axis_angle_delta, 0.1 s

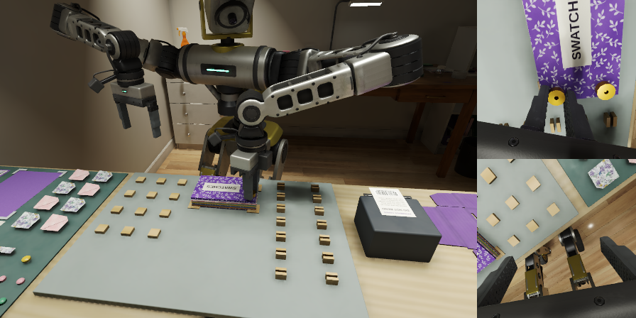R 337 -125 160, 0 0 -100, -14 -99 0, 110. L 354 203 52, 0 0 -100, -100 8 0, 21. Base. Camera 849 399 445, -79 -36 -49, -41 91 -2

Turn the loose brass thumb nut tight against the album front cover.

right position: 0.0 0.0 0.0
left position: 0.0 0.0 0.0; rotation: 0.00 0.00 -1.00 27.5; gripper: 0.9
base: 0.0 0.0 0.0
